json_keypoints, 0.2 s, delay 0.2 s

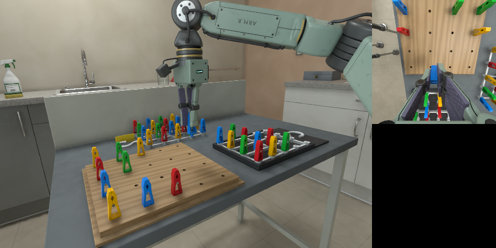R 649 154 151, 0 1 -100, 92 39 0, 12. Camera 146 228 281, 96 -11 -27, -13 -99 -4
{"arm": {"points": [648.7, 153.5, 271.3, 633.8, 148.1, 151.3, 663.5, 160.6, 151.3]}}

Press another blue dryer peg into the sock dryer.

{"arm": {"points": [696.3, 62.9, 271.1, 684.0, 57.9, 151.1, 709.2, 68.5, 151.1]}}
